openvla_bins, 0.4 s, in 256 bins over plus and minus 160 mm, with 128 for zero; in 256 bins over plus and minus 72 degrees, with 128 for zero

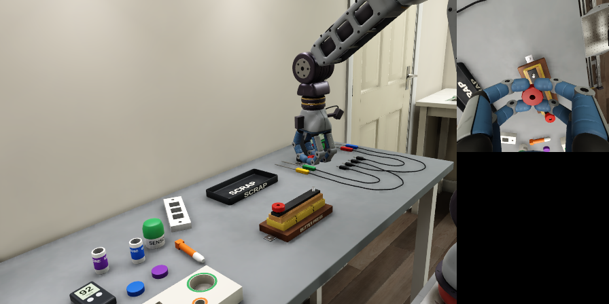R 226 30 982, 7 95 31, 42 25 -87, 5, tips 19 -11 128, 18 10 128, -18 9 128, -18 -10 129. Base. Camera 483, -7 -95 -30

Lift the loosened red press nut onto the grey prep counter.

155 96 162 131 168 141 0 128 128 128 128 128 129 128 128 128 128 127 129 128 128 128
